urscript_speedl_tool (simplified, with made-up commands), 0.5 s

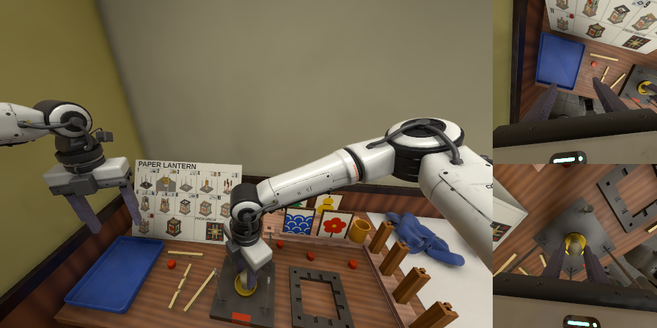R -1 497 263, 0 100 0, 58 0 -82, 40. L -320 346 308, 0 100 0, 96 0 27, 80. Base. Camera 1372, 0 50 87, 100 0 0

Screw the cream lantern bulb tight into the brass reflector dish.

right: speedl(in_tool([0.000, 0.000, 0.000, 0.00, 0.00, -0.44]), a=5)
right: rq_move(187)
left: speedl(in_tool([0.000, 0.000, 0.000, 0.00, 0.00, 0.00]), a=5)
left: rq_move(96)
set_base([0.000, 0.000, 0.000])
